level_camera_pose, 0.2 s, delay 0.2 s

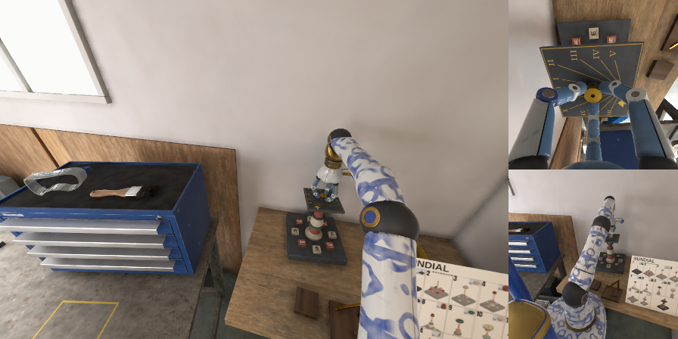R 291 489 575, 1 100 2, -63 2 -78, 24, tips 0 -20 146, 17 9 147, -18 11 146. Base. Camera 771, 0 53 85, 100 0 0
R573622394501600502437502422024t500500500i500500500m500500500 B500500500

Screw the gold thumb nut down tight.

R573622394503600501400503501007t500514493i481490489m518488489
